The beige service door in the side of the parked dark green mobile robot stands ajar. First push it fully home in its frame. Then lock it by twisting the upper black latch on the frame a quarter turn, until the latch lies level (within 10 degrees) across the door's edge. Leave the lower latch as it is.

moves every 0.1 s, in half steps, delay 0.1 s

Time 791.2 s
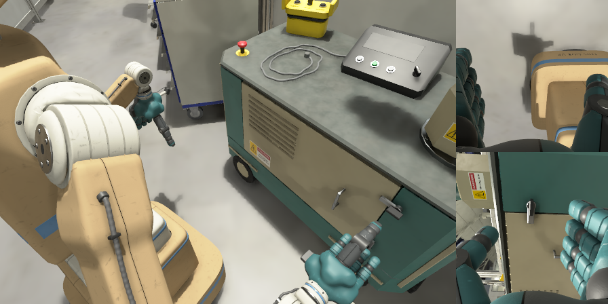C549 R580675325578500563502600498099t500436680i543561683m514561683r486561683l457561683e474621250 L413695456494600494578501438157t500597680i543407683m514407683r486407683l457407683e363650401

hold
hold
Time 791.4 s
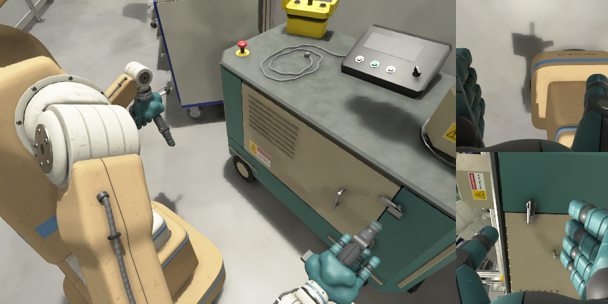C549 R580675325578500563502600498099t500436680i543561683m514561683r486561683l457561683e474621250 L413695456494600494578501438157t500597680i543407683m514407683r486407683l457407683e363650401

hold
hold
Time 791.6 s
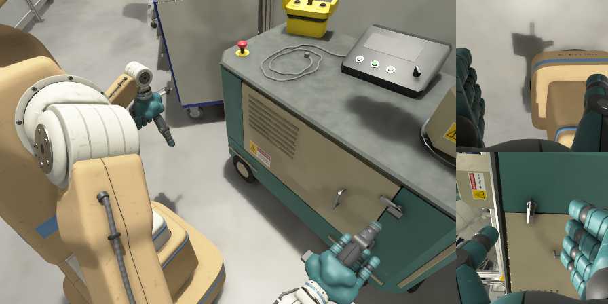C549 R580675325578500563502600498099t500436680i543561683m514561683r486561683l457561683e474621250 L413695456494600494578501438157t500597680i543407683m514407683r486407683l457407683e363650401

done
